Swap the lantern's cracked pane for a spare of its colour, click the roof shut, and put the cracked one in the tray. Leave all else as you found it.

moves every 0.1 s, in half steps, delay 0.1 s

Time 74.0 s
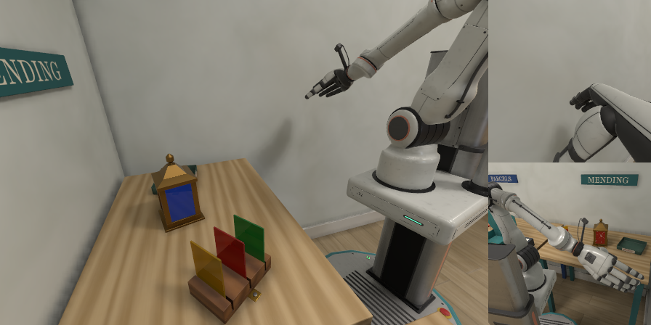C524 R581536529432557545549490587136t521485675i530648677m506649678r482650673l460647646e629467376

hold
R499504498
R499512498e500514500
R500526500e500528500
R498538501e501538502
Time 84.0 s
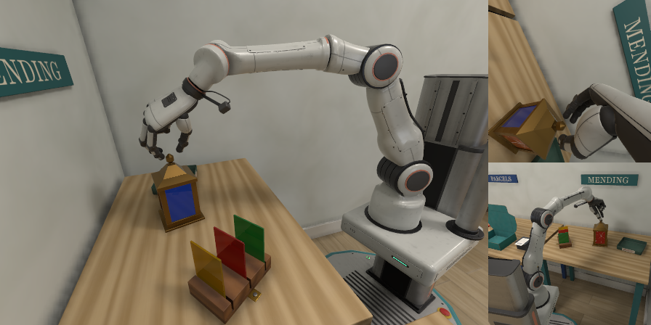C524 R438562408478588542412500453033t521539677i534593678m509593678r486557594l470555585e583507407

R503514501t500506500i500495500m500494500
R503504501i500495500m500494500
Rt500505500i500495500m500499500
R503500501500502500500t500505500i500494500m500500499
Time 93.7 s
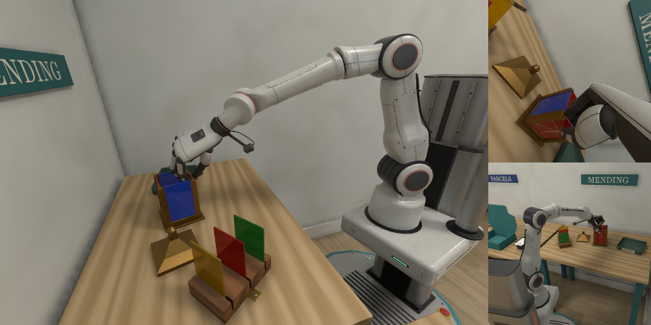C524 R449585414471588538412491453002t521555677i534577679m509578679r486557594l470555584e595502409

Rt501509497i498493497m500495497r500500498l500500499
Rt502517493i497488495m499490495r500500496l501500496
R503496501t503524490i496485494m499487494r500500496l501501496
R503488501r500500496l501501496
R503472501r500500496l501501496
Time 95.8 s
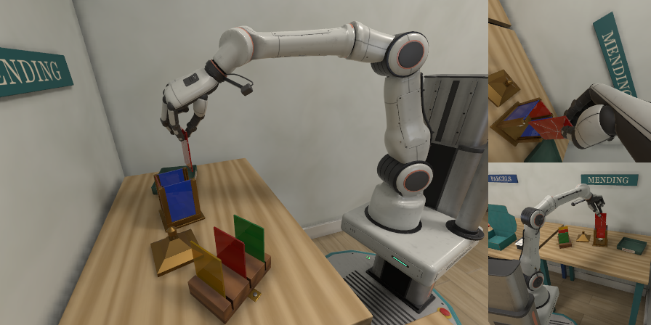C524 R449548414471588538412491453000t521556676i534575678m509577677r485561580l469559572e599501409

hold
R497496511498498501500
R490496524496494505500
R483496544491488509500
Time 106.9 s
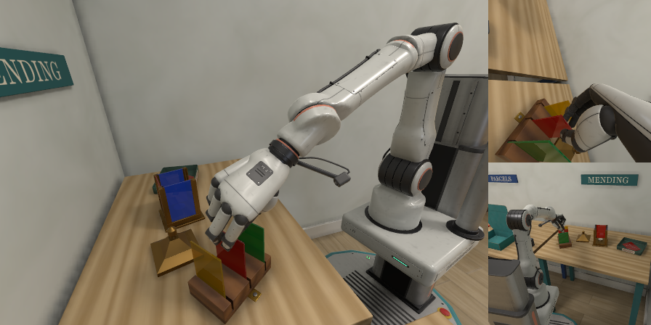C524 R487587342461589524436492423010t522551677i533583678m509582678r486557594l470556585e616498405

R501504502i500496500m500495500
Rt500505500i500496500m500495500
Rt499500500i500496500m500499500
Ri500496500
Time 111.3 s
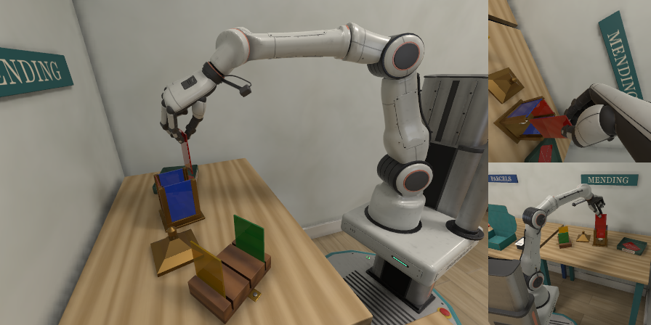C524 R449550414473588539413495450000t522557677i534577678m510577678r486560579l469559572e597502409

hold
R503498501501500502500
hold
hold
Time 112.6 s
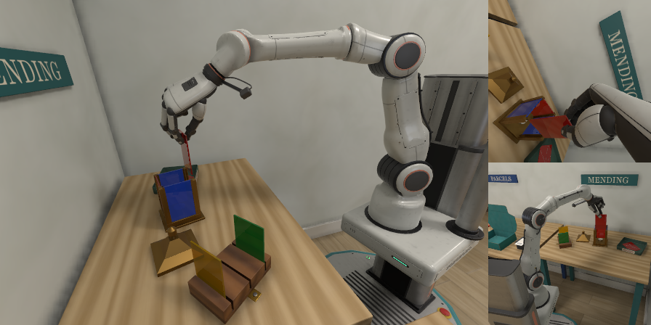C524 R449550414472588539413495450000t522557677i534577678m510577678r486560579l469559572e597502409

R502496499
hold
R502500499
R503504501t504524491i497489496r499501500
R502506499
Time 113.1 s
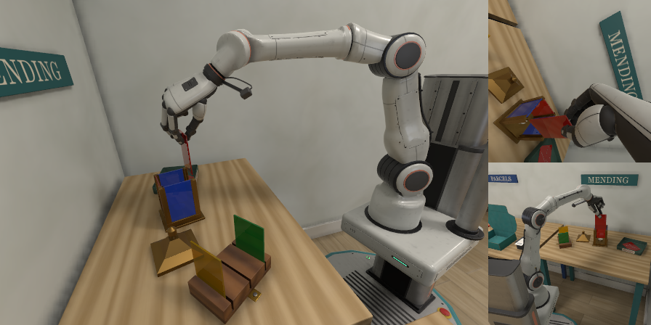C524 R449551414472588539413495450000t522557677i534577678m510577678r486560579l469559572e597502409

R502506499498502501500
R502508499
R503510501
R504510500
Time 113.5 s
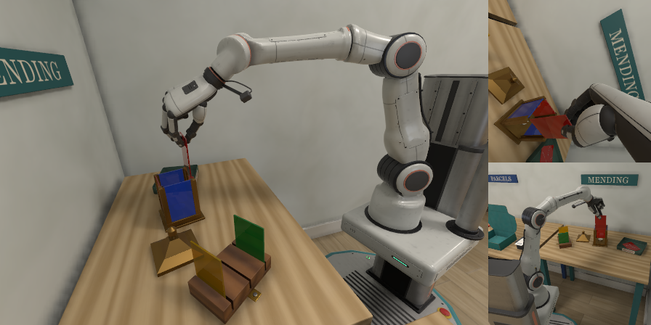C524 R449553414472588539413494451000t522557677i533577678m510576678r485561580l469559572e598502409

R503498501
hold
hold
hold
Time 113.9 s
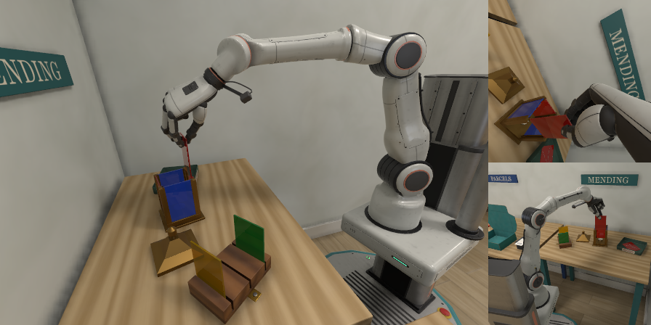C524 R449553414472588539413494451000t522557677i533577678m510576678r485561580l469559572e597502409

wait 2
R504494500
R504492500500498500500
R502490499502496499500
R501492502502496499500
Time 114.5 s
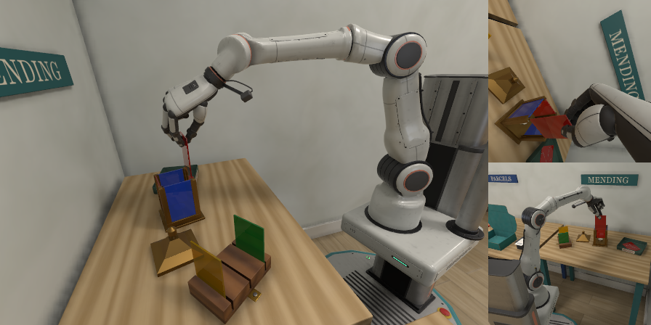C524 R449552414472588539414495450000t522557677i533577678m510576678r485561580l469559572e597502409

R503494501502496499500
R503496501502496499500
hold
hold
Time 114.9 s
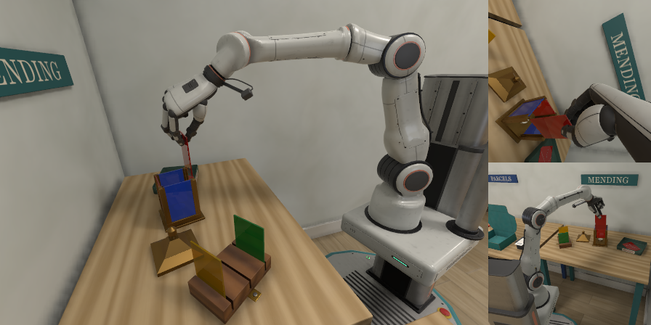C524 R449552414472588539415496447000t522557677i533577678m510576678r485561580l469559572e597502409

hold
Rt503523491i498488495m498487493
hold
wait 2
R503500501498500501500
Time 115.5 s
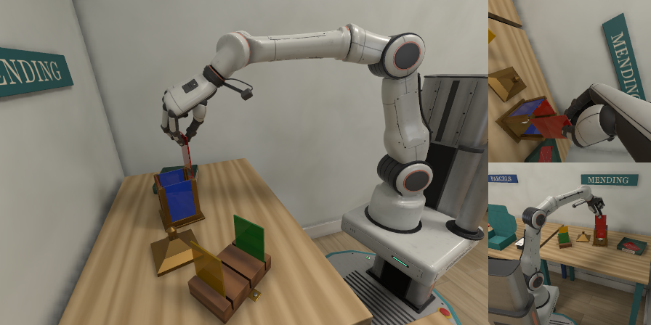C524 R449552414472588539415496447000t522557677i534577678m509576678r485561580l469559572e597502409

R503504501
R501506502
R501508502
R503508501
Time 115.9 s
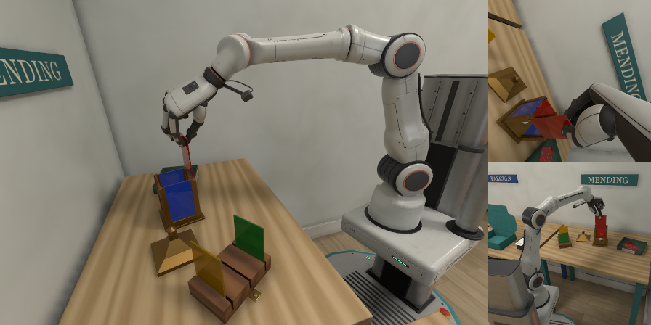C524 R449553414472588539415496447000t522557677i534577678m509576678r485561580l469559572e597502409

R503508501498500501500
R502508499
R503508501
R503508501
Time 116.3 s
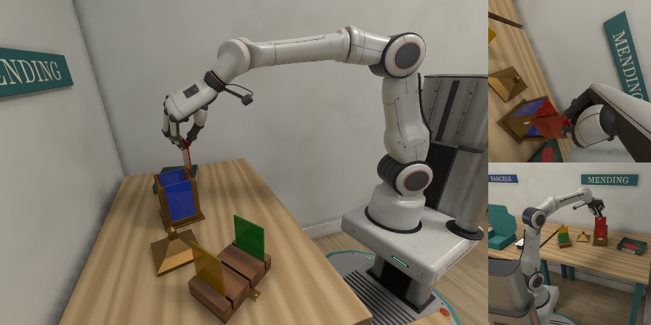C524 R449556414471588538415495448000t522557677i534577678m509576678r485561580l469559572e597502409

R503504501
hold
R502498499
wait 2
R503506501
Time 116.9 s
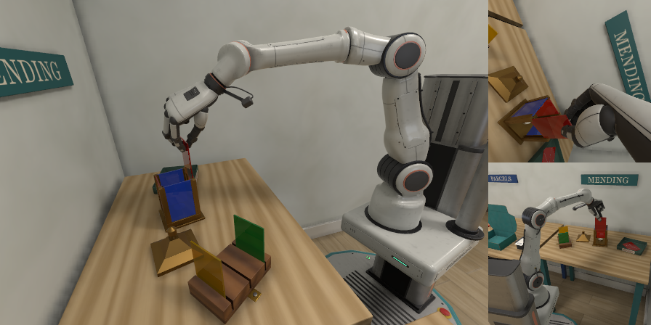C524 R449557414471588538415495448000t522557677i534577678m509576678r485561580l469559572e597502409

R503518501
R503536501
R502548499
R500558500
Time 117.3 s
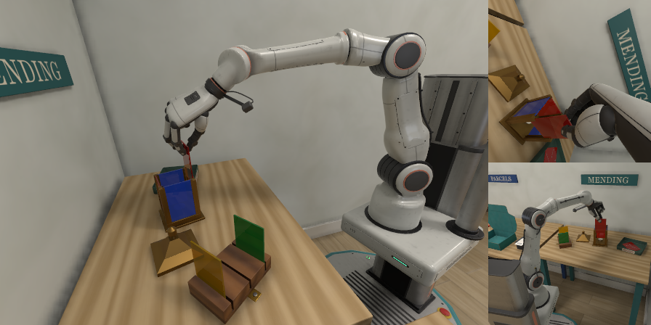C524 R449562414472588538415495448000t522557677i534577678m509576678r485561580l469559572e597502409

R500562500
R503564501
R503560501
R503552501
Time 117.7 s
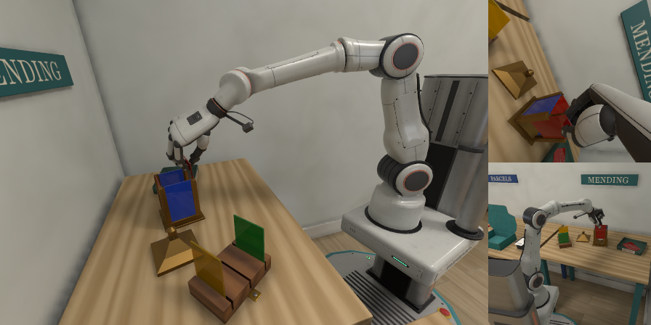C524 R449577414472588538415495448000t522557677i534577678m509576678r485561580l469559572e596502409

R502540499
R502528499
R502514499t502517494i498491497m499490496
R503504501t500506498i499497499m500497499
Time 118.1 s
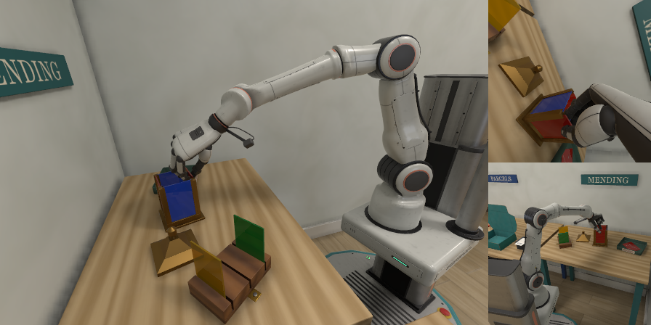C524 R449585414472588538415495448000t522557677i534577678m509576678r485561580l469559572e594503409

R503502501t500499500i500501500m500501500
Rt500499500i500501500
Rt500499500i500502500m500502500
Rt500498500i500502500m500502500
Rt500494500i500506500m500506500r500499502l500499502
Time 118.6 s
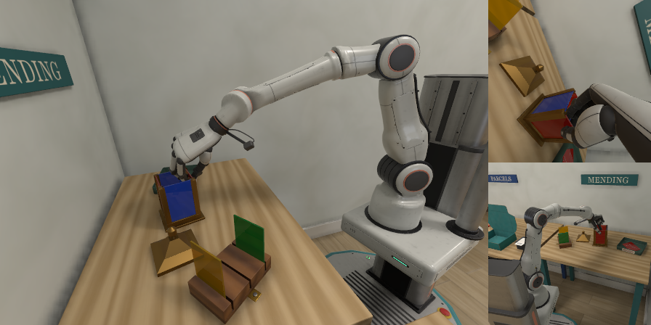C524 R449586414471588538415495448004t522554677i534580678m509579678r485561580l469559572e594503409

Rt500493500i500507500m500506500r501496505
Ri500504500r500498508l500499506
R502492499r500499506l502496506
R502482499t500497500i500502500m500503500r500500504l501498508
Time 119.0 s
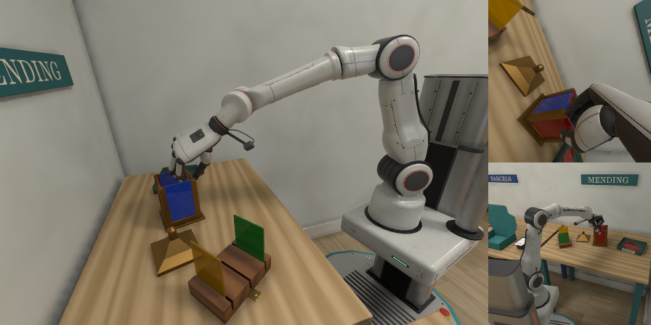C524 R449585414471588538415495448016t522548677i534585678m509585678r486558587l469557578e594503409

R501466497t500498500i500502500r500500503l501499505
R502450495r500500503l500501504
R501442481t500496500i500504500m500504500r500500503l501500502
R499440462502502499500t500491500i500509500m500509500r500500503l501500502
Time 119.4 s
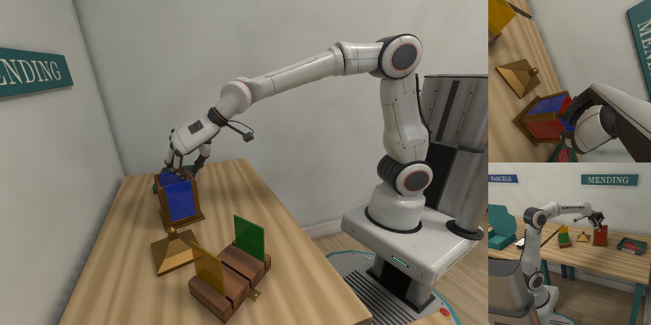C524 R449576412471588538415495448021t521545677i534588678m509588678r486558591l469556583e596502409

R497452437t500490500i500509500m500509500r500500503l501499501
R495470418501504497500
R495498409503504496500t500497500
R493520405
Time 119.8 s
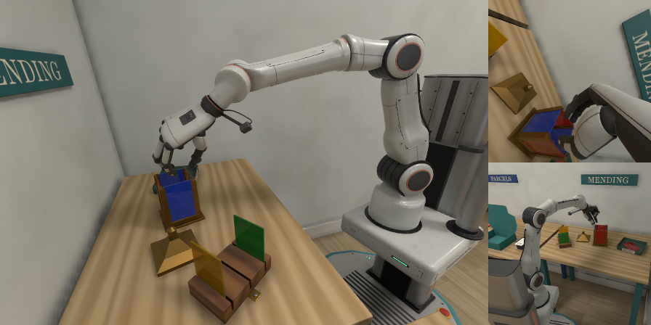C524 R448570395474588540414497450040t521536677i534597678m509597678r486558593l470555584e594503405

R495538409502502499500
R496550411501504497500
R495554418
R497554424500502500500
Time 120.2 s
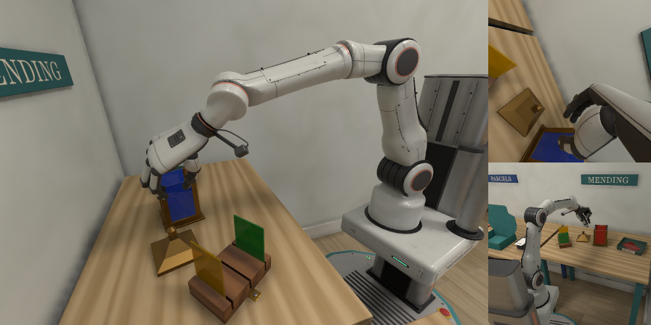C524 R446580376477588542412500452040t521536677i534597678m509597678r486558594l470555584e587506398

R497544442
R499530462500500500500
R501516481
hold
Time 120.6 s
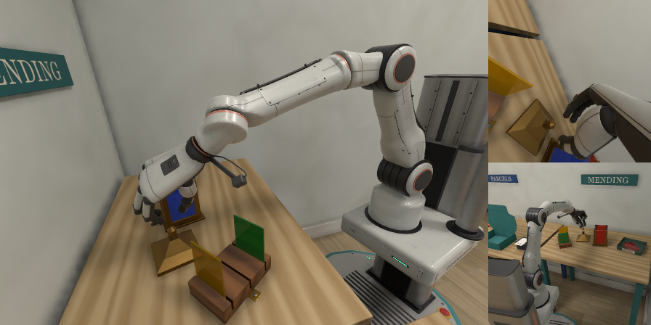C524 R446588366478588543412501453040t521535677i534597678m509597678r486558594l470555584e583508394

R503498501
hold
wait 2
R501498502
hold
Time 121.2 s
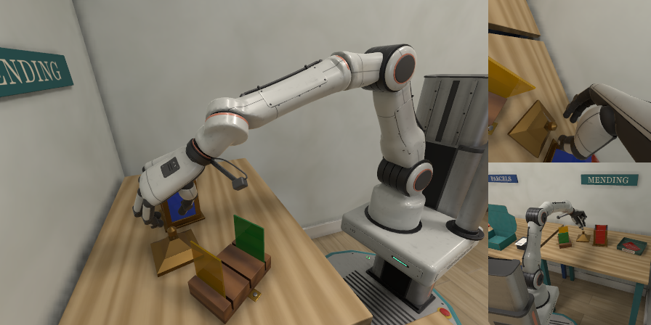C524 R446588366478588542412500453040t521535677i534597678m509597678r486558594l470555584e584508394

R499498503
hold
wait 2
R503508501
R500520500
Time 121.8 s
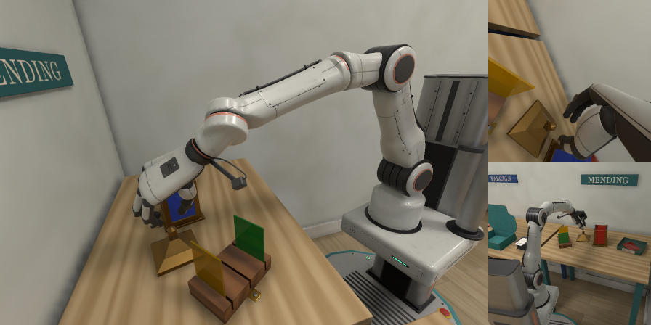C524 R446588366477588542412500453040t521535677i534597678m509597678r486558594l470555584e583508394

R500536500497500499500
R500544500t500504500i500497500m500496500
R501544502t500506500i500495500m500494500
R501538502t500506500i500495500m500494500
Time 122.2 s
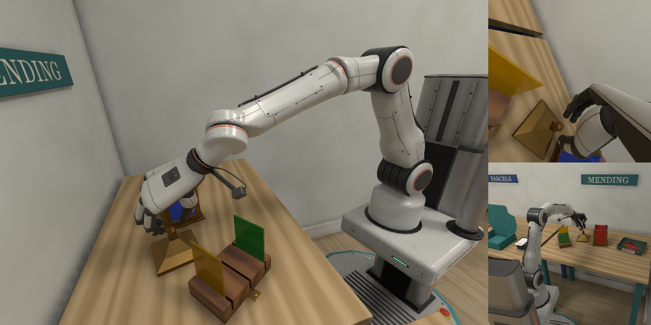C524 R446597366478588541412500453037t521537677i534595678m509595678r486558594l470555584e581510394

R501524502t500505500i500495500m500494500
R503512501t500505500i500495500m500494500
Rt500504500i500495500m500494500
Rt500505500i500495500m500494499
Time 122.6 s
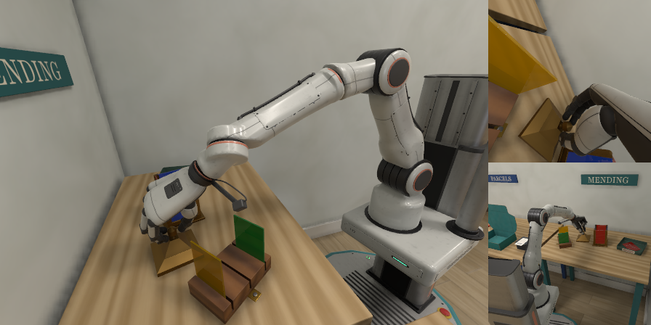C524 R446602366478588541412500453023t522544677i534589678m509588679r486558594l470555584e580510393

R500498500t500505500i500495500m500499499
Rt500500499i500495500
Rt500502499i500499499m500498499
Rt501509497i499496498m499494498r500500499l500501499
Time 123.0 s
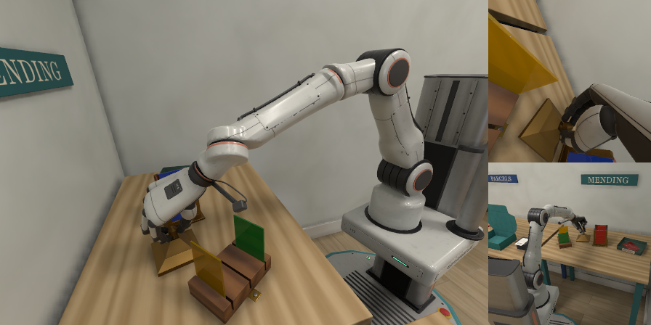C524 R445602366478588541412500453019t521545677i534584679m509586678r486558594l470555584e580510393

Rt501517496i498494498m499492498r500500496l501500496
R503498501l501501496
Rm500493497r500500496l501501496
Ri499493498r500500496l501501496
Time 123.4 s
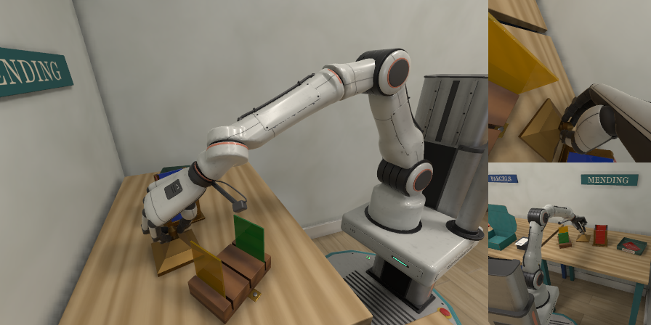C524 R446602366478588541412500453015t521548677i533584678m508584678r486557590l470556581e580510393

R501492502r500500496
R501484502m500492497r500501496l500501497
R501466502t501516495i499492497r500501496l500501497
R503450501t501518494i498492497m499491496r499501496l500501497
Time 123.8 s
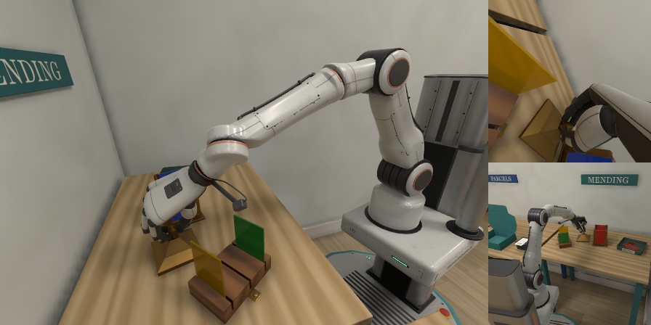C524 R446600366478588541412500453015t522548677i534584678m509584678r486558585l470557577e581510394

R503436501t502520494i498491497m499490496r499501496l500501497
R503434501
R501446502r500502498l500501498
R501464502i498490497
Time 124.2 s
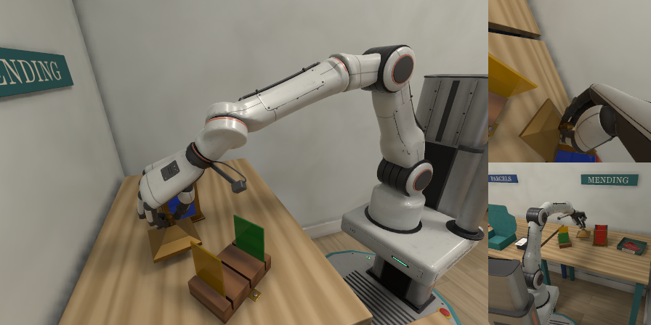C524 R446587366478588541412500453015t522548677i534584678m509584678r486559581l469559573e584508395

R501482502
R502492499m500489495r499502499
hold
hold
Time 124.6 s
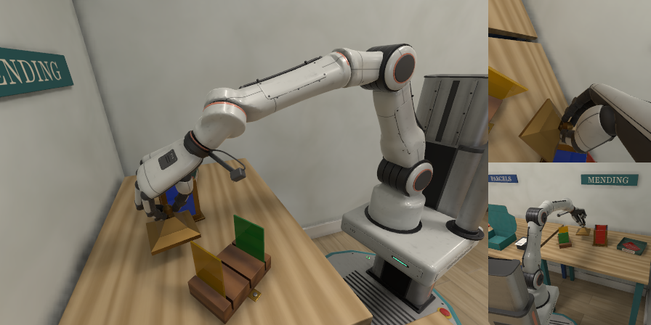C524 R446584366478588541412500453015t522548677i534584678m509584678r486561580l469559572e584508395

R501484506
R501466513
R498440522
R498422529
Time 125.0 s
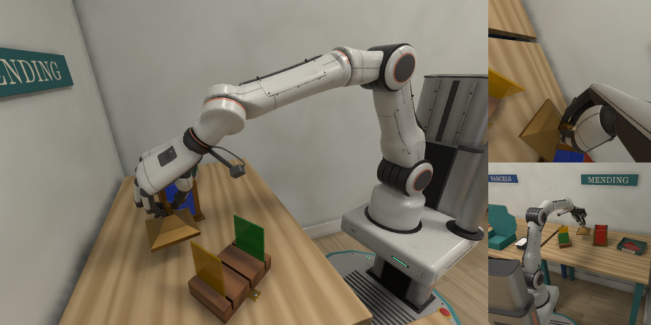C524 R445580368478588541412500453015t522548677i534584678m509584678r485561580l469559572e585507396

R496408534
R495400540
R494408547
R493424557t500520493
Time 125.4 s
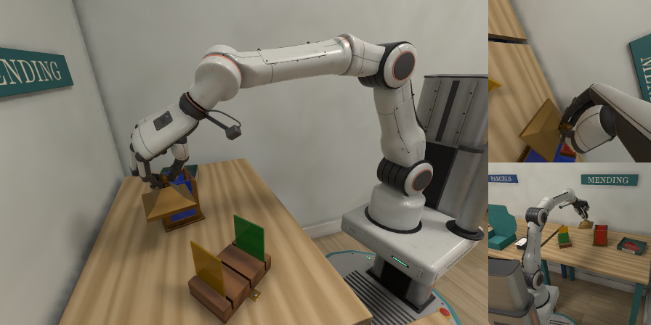C524 R444560376478588541412500452015t522548677i534584678m509584678r485561580l469559572e585507398

R489450570500500500500
R486474586
R485504596500498500500
R484522594
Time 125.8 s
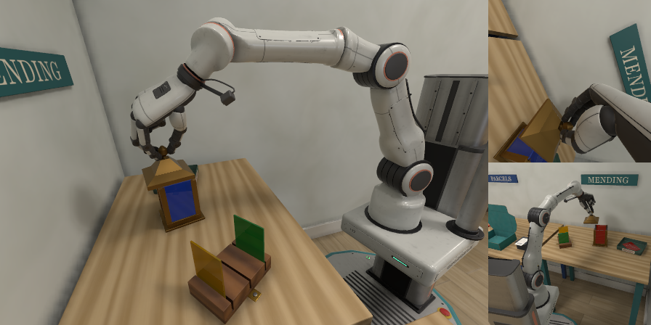C524 R441551392477589541412500452015t521548676i534584678m509584678r485561580l469559572e584507403

R488532578
R493532557498500501500
R497524531
R499514514
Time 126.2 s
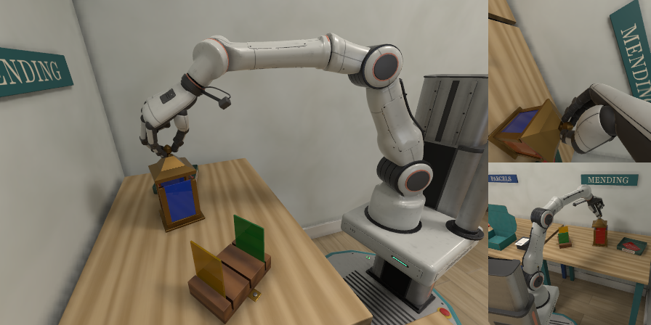C524 R438559407477589539413499451015t521548676i534584678m509584678r485561580l469559572e583507407

R502506503
hold
R503496501
hold
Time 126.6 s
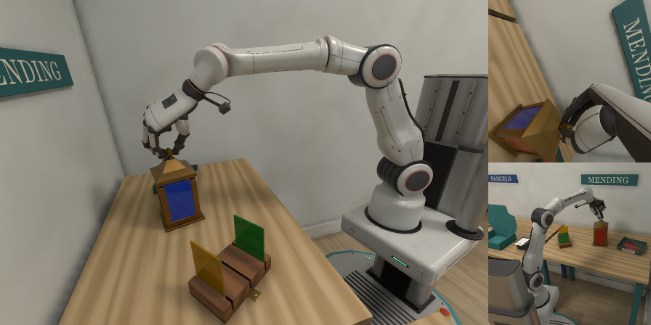C524 R438561409477589539413499451015t521548676i534584678m509584678r485561580l469559572e583507407

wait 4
R503496498
hold
hold
hold
R503500501
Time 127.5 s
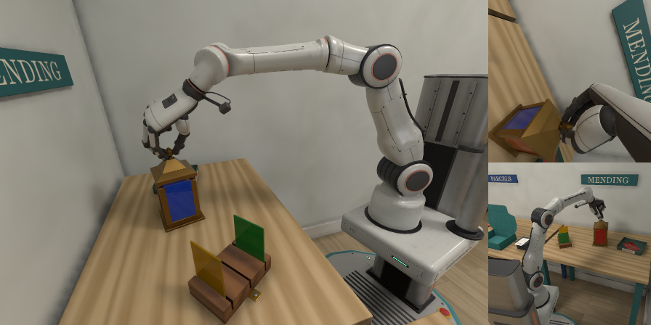C524 R438560408477589539413499451015t521548676i534584678m509584678r485561580l469559572e583507407

R502504499500502500500
R502510499t501519494m499489495
R503514498497502499500
R504518500
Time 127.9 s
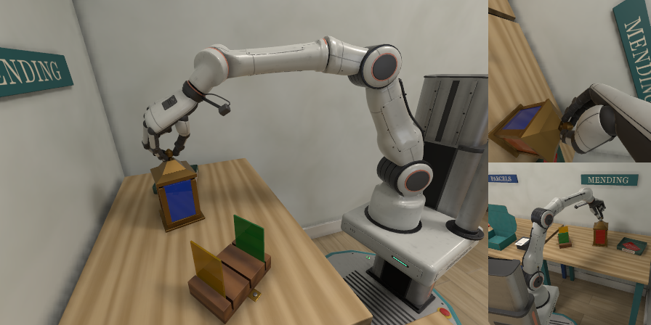C524 R438562408478589539412499452015t521548677i534584678m509584678r485561580l469559572e583507407

R503516501
R503516501
R503516498
R503522498
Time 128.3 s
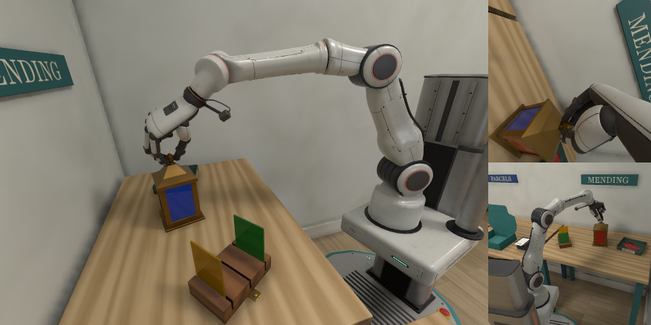C524 R438565408478589539412499453015t521548676i533584678m509584678r485561580l469559572e583507407

R503528501
R503536501
R503540501t503520494i499492497m500490496
R503542501
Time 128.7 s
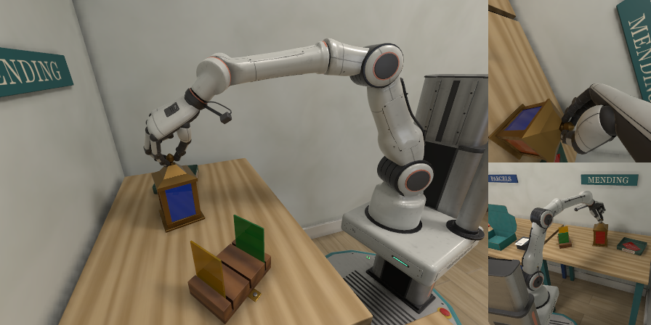C524 R438566408476589539412497453014t519548676i533582678m509584678r485561580l469559572e584507407

R502546499
hold
hold
R503538501
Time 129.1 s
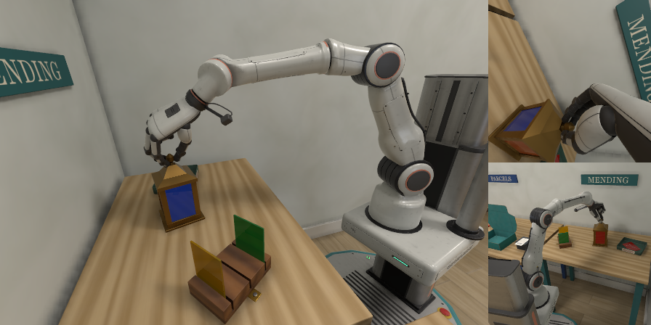C524 R438566408475589539412496453014t519548676i533582677m509584678r485561580l469559572e584507407

R503528501
R503516501
R502502499
R503494498
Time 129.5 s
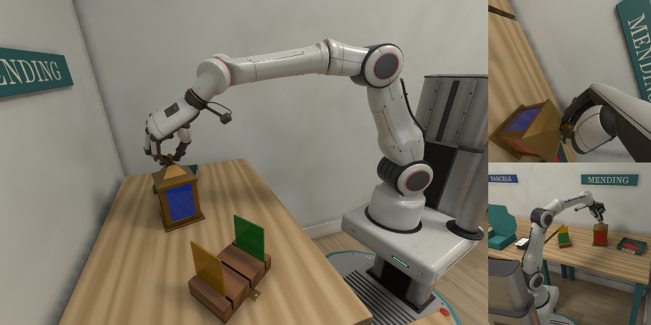C524 R438566408477589539412498453015t520548676i534583678m509584678r485561580l469559572e583507407

R503488498
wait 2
R503494498t502515496i498494498m499492497
R503496498t500505499i499498499m500497499
Rt500499500i500501500m500501500
